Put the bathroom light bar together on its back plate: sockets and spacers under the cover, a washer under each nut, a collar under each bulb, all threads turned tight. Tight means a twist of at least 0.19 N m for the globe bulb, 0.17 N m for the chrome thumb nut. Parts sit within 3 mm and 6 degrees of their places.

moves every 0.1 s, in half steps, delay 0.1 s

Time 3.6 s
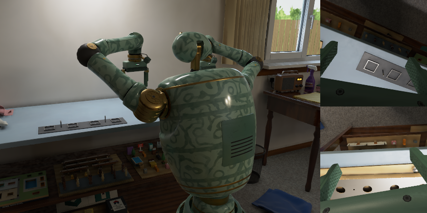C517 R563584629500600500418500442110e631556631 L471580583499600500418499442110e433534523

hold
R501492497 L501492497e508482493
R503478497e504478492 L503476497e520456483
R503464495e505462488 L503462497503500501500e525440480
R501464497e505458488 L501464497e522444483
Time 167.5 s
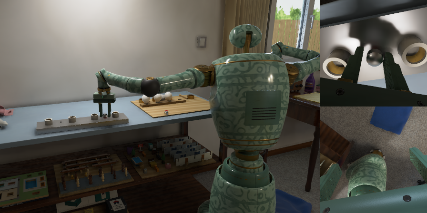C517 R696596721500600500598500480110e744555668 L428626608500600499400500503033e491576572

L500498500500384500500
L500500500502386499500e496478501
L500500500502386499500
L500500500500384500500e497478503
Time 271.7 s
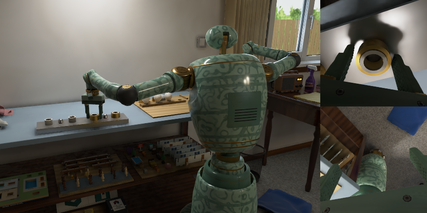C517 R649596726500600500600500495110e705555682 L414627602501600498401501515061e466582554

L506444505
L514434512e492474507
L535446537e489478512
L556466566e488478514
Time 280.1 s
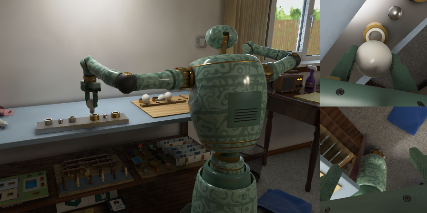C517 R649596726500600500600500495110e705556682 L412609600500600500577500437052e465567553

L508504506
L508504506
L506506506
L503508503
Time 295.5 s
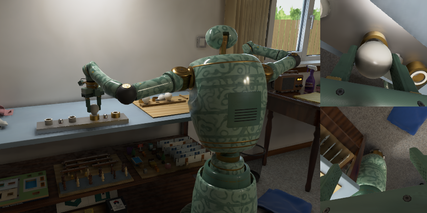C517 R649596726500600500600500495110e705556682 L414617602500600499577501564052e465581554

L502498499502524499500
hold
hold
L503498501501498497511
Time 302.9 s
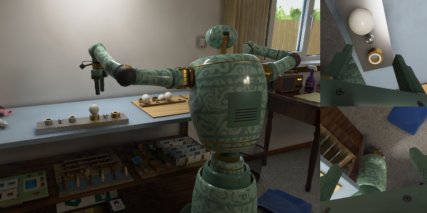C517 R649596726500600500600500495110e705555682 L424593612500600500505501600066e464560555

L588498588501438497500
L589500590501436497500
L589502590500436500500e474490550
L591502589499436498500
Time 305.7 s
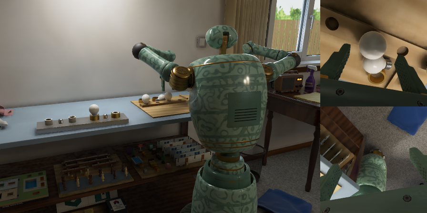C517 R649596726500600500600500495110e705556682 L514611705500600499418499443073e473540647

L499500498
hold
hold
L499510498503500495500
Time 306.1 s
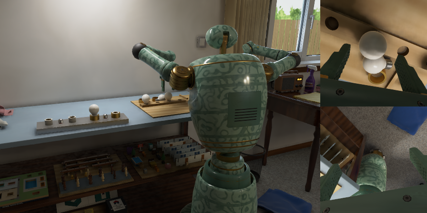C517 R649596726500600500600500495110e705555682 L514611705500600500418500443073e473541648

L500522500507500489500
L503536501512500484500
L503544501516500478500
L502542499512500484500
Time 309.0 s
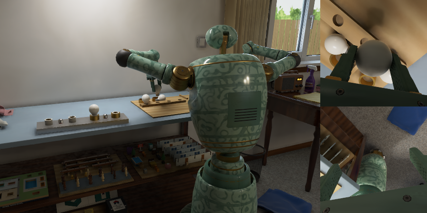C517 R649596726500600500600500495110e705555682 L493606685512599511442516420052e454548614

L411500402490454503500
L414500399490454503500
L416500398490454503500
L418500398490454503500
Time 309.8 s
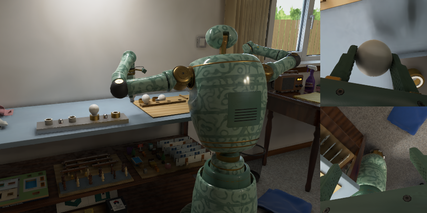C517 R649596726500600500600500495110e705555682 L458606642505600506505505400052e455580573

L428502390491464505500e540488420
Re498498501 L434502397493474504500e543484428
L450506419495484504500e534488448
L466508446e523496468
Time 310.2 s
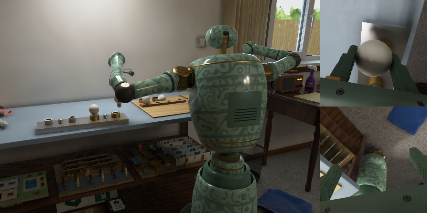C517 R649596726500600500600500495110e705555682 L444607622501600501529501404052e464579556

L481506472
L493504490
L499504496
L499504498
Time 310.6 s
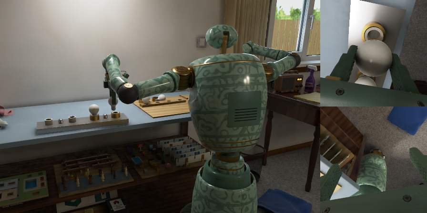C517 R649596726500600500600500495110e705555682 L438608612500600499533499406052e467579551

L500502500
hold
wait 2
L502500499
L505502503
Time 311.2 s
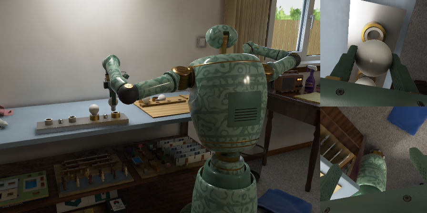C517 R649596726500600500600500495110e705555682 L438609612500600499533499406052e467580551

L510504505
L510504505
L508506504
L508506504
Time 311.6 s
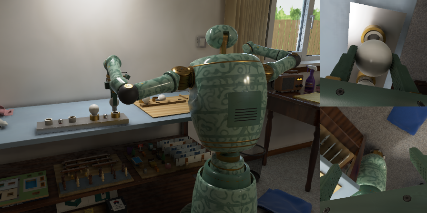C517 R649596726500600500600500495110e705555682 L439610613500600499533499406052e467580551

L504508501
L502510499
L500512500
L500510500
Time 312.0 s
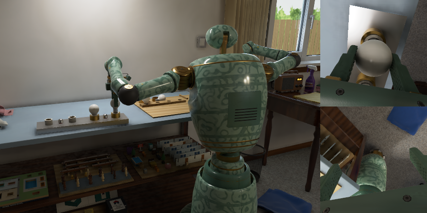C517 R649596726500600500600500495110e705555682 L440612613500600499533499406052e468581551

L500510500
L499510498
L499508498
L500500500500500500500
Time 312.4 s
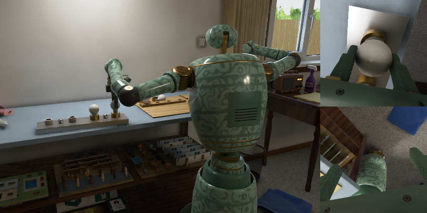C517 R649596726500600500600500495110e705555682 L440614614500600500533500406052e468582551

L500498500
hold
hold
hold
hold
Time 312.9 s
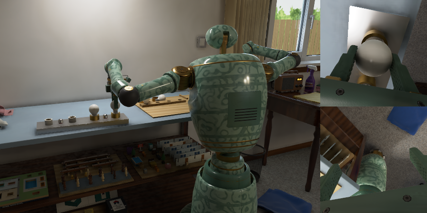C517 R649596726500600500600500495110e705555682 L440614614500600500533500406052e468582551

L501500497500508500500
L501500497501548502500
L500500500501590502500
L500502500498608501500e497508505
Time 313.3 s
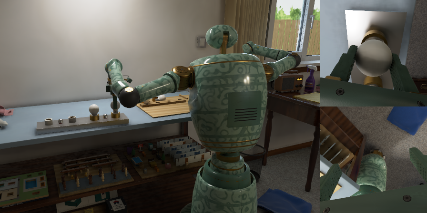C517 R649596726500600500600500495110e705555682 L440614614500600501510501400052e468584551

L500502500498612501500e498498501
L500502500501614502500e500500500
L500502500501614502500e500498500
L500502500501612502500e500498500
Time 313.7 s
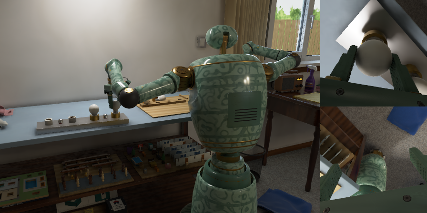C517 R649596726500600500600500495110e705556682 L441614614500600500433500426052e468585552

L501502502501612502500e500502500
L501502502503612501500e501506502
L501502502503614501500e502506499
L502502499503614501500e503504497
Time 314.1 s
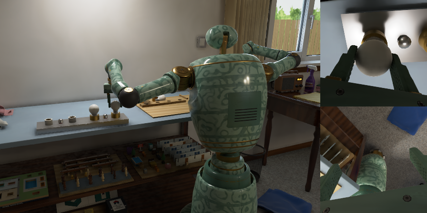C517 R649596726500600500600500495110e705556682 L441614614501600499400501501052e468584552

L502502499503612501500e503504497
L502502499503612501500e504508499
L502502499503614501500e503504497
L502502499504614499500e503504497
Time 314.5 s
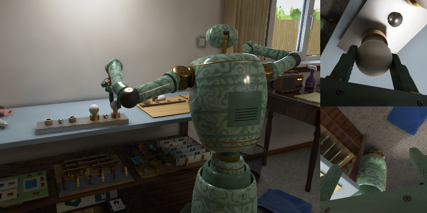C517 R649596726500600500600500495110e705555682 L441615613500600499434501576052e468584552

L503502501502612499500e502506499
L503502501502614499500e503502495
L502502499504614499500e503504497
L502502499504612499500e504508499
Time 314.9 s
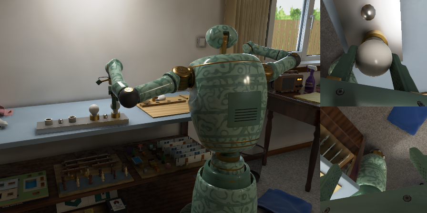C517 R649596726500600500600500495110e705555682 L441615613500600498513502599052e468584552

L503502501504612499500e503502497
L503502501503612497500e502506499
L503502501501614497500e499506504
L503502501501614497500e501506502
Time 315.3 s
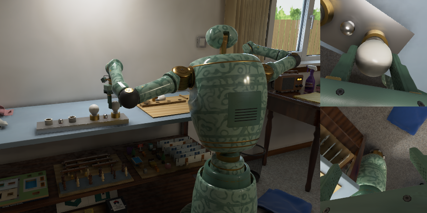C517 R649596726500600500600500495110e705555682 L441615613499600498582502557052e468585551

L502500499503606497500e502504499
L502500499503568495500
L503500501501524496500
L504500501
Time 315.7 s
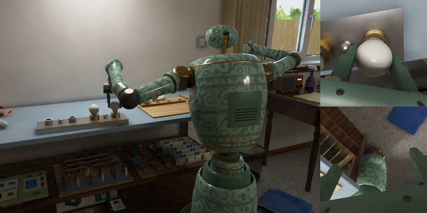C517 R649596726500600500600500495110e705555682 L440615613499600499600501500052e468586551

hold
hold
L504500499501498497511
L504500499501490497500
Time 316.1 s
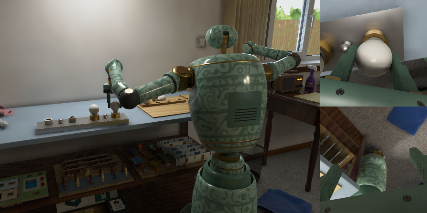C517 R649596726500600500600500495110e705555682 L440615613499600499600501498052e468586552

L503500501501452497500
L500500500501412497500
L500500500499392498500
L502498499499390498500e500476494
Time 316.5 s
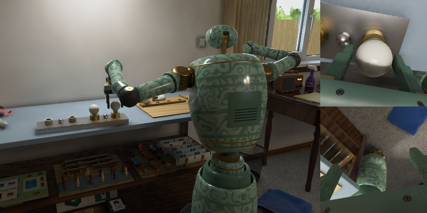C517 R649596726500600500600500495110e705555682 L441615613500600500591500541063e468583550

L500498500500390500500e501496497
L500500500500388500500e500502500
L500500500499388498500e500500500
L502498499499390498500e500498500
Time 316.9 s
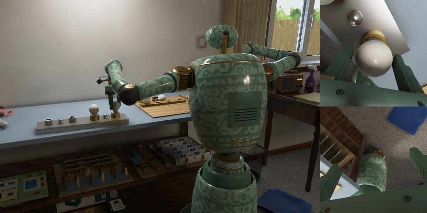C517 R649596726500600500600500495110e705555682 L441615613500600500531500595063e469580550

L502500499498390501500e500502500
L500500500498390501500e500504500
L500498500500390500500e500500500
L499498498499390498500e499494498
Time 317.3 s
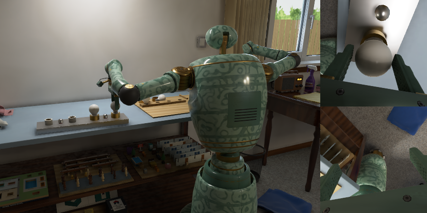C517 R649596726500600500600500495110e705556682 L441615613500600500461500592063e469580550

L500500500499390498500e500502500
L501500502500388500500e500500500
L501500502500388500500e500502500
L501498497499390498500e500498500
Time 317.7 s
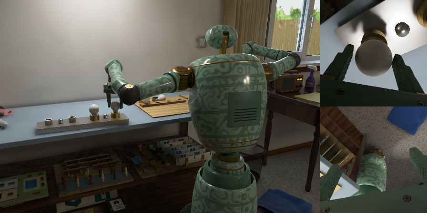C517 R649596726500600500600500495110e705556682 L441615614500600500406500533063e469580550

L501500497499390498500e499502503
L500500500499390498500e500500500
L500498500500388500500e500496500
L499500498500388500500e500496500
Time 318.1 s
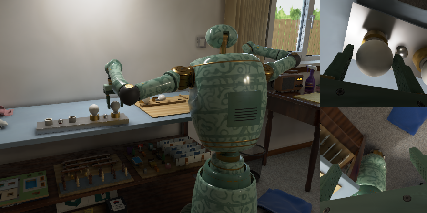C517 R649596727500600500600500495110e705555682 L441615614500600500411500454063e469580550

L500500500499390498500e499506503
L501500502499390498500e499504503
L500498500500388500500e500498500
L501498497500398500460e500496500
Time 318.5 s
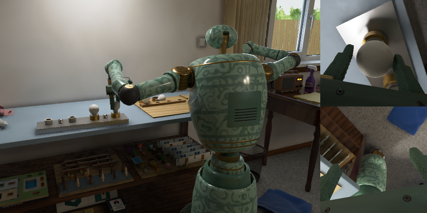C517 R649596726500600500600500495110e705556682 L441615614500600500485500401063e469580550

L501500497500436500460
L500500500500486500460
L500500500500548500490
Re500498500 L500502500500596500490e497530511
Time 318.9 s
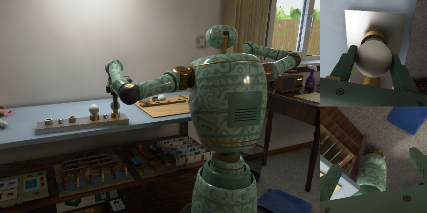C517 R649596726500600500600500495110e705555682 L441615614499600500521500402052e469580549

L500502500500614500490
L500502500500618500500
L500502500501620502500e499510504
L500502500503620501500e502504499
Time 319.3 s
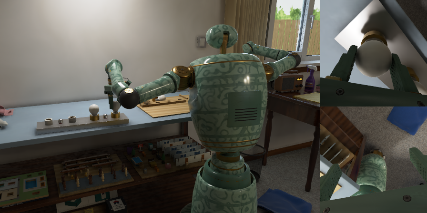C517 R649596726500600500600500495110e705555682 L441615613500600500438500422052e468585552

L500502500502620499500e501500497
L500502500500620500500e500502500
L503502501501620502500e500500500
L503502501503620501500e502504499
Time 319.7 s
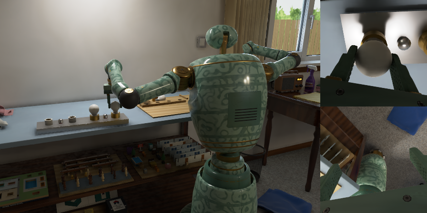C517 R649596726500600500600500495110e705555682 L441615613500600500401500488052e468585552

L501502502502620499500e500502500
L500502500502620499500e501504502
L500502500503620501500e502504499
L500502500503620501500e502506499
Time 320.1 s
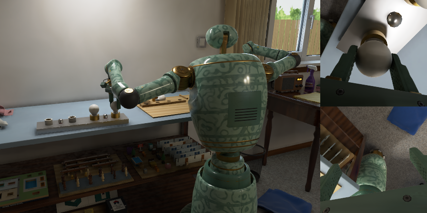C517 R649596726500600500600500495110e705555682 L441615613501600499428501569052e468585552

L501502502503620501500e500500500
L501502502503620501500e502504499
L501502502503620501500e502506499
L503502501504618501500e503508501
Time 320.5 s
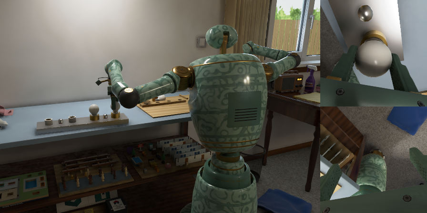C517 R649596726500600500600500495110e705555682 L441615613500600498520501598052e468585552

L503502501504618499500e502504499
L503502501502620499500e502504499
L503502501504622499500e502502499
L503502501503612497500
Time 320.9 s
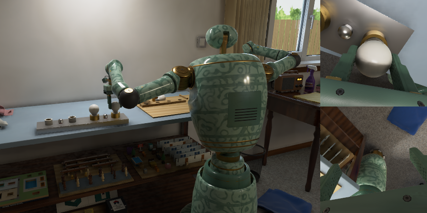C517 R649596726500600500600500495110e705555682 L441616613499600498588502547052e468585552

L503502501503570497500
L503502501501526497500
hold
hold
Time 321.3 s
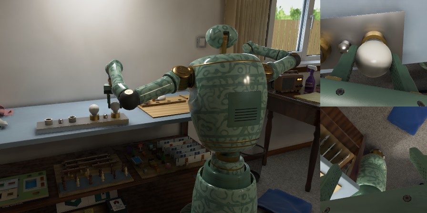C517 R649596726500600500600500495110e705555682 L440616614499600499600501506052e468587552

L504502499501498497511
L504502499501490497500
L502500499501450497500
L500498500499406498500
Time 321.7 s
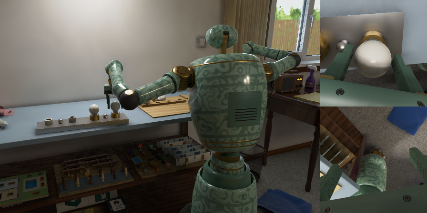C517 R649596726500600500600500495110e705555682 L441616614500600500599500514063e468587552

L500498500499384498500
L500500500500382500500e501476491
L500500500500382500500e501494497
L499500498500382500500e500500500
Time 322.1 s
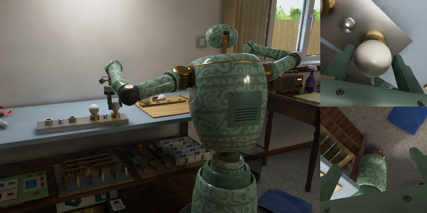C517 R649596726500600500600500495110e705555682 L441616614500600500556500583063e468581550

L500498500499382498500e500500500
L502498499499382498500e500498500
L502500499500382500500e500498500
L500500500500382500500e500500500
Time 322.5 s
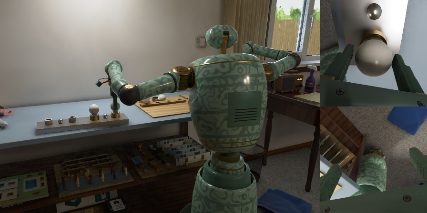C517 R649596726500600500600500495110e705555682 L441616614501600500472500596063e469581550

L499498498499382498500e500500500
L499500498499382498500e499500503
L500500500497380499500e499502503
L500498500498380501500e500506500
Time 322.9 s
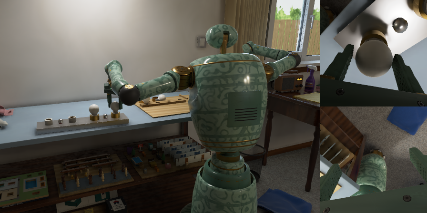C517 R649596726500600500600500495110e705555682 L441616614500600500413500549063e469581550

L502498499500382500500e500502500
L500498500500382500500e501500497
L499500498499380498500e498500501
L500500500499380498500e500500500
